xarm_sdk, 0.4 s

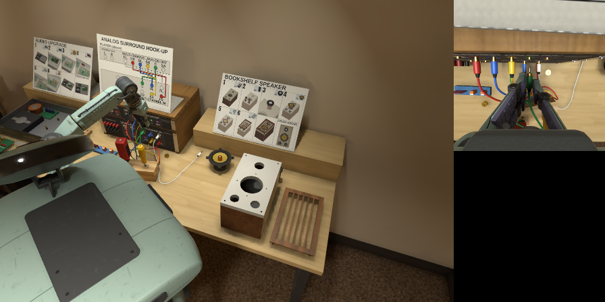R 640 -464 1014, 13 -23 -96, -87 -50 0, 11. Base. Camera -506 -9 1921, 56 -47 -68, -64 -76 1
arm.set_servo_cartesian([639.6, -463.6, 1014.4, -180.0, -15.4, -60.2])
arm.set_gripper_position(79)
base.move(0.0, 0.0, 0.0)

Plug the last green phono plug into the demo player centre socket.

arm.set_servo_cartesian([640.1, -464.0, 1005.3, -180.0, -15.7, -60.4])
arm.set_gripper_position(1)
base.move(0.0, 0.1, 0.0)
